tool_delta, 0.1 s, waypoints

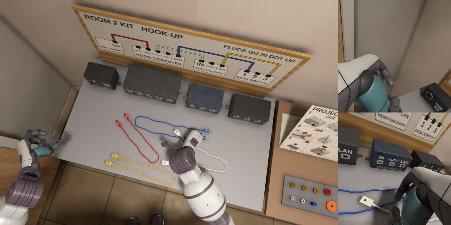R 98 1105 175, -10 99 8, 70 1 71, 6, tips 24 39 133, 26 77 135, 9 54 93. L -476 881 160, 34 69 64, 89 0 -47, 14, tips 24 -34 134, 26 -82 136, 9 -55 93. Base. Camera 1160, 0 96 28, 100 0 0

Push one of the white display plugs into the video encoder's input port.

R502500500500501501501t500500500i500501500m500501500 L500500500500500500499t500501498i500500500m500500500 B500500500
